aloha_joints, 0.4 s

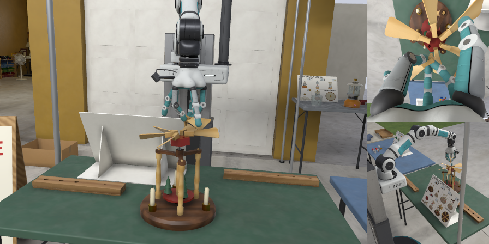R joints -9 57 57 1 66 -124, 754 110 324, -1 1 -100, -67 74 1, 9, tips 0 -12 146, 89 -29 145, 8 10 145, -7 10 146, -100 -32 140. Torso joints 862. Base. Camera 1734 235 529, -97 -14 -22, -15 99 3
[-0.153, 1.001, 0.995, 0.012, 1.151, -2.158, 0.06, 0.000, -0.012, 0.146, 0.089, -0.029, 0.145, 0.008, 0.010, 0.145, -0.007, 0.010, 0.146, -0.100, -0.032, 0.140, 0.862, 0.000, 0.000, 0.000]

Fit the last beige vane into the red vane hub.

[-0.148, 1.040, 0.976, 0.001, 1.129, -2.165, 0.00, 0.000, 0.003, 0.137, 0.089, -0.029, 0.146, 0.005, 0.000, 0.140, -0.004, -0.002, 0.139, -0.100, -0.032, 0.140, 0.862, 0.000, 0.000, 0.000]
